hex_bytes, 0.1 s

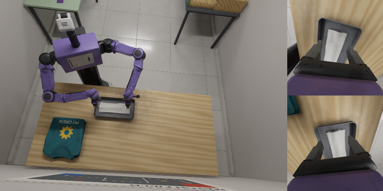R -277 1526 529, 1 100 0, 1 0 100, 80. L 3 1526 531, 0 100 -1, 1 -1 -100, 80. Base. Camera 2479, 9 92 37, 100 -10 0

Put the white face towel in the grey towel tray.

8838257677FD80480F2547D279F76680F7FF782268800800800
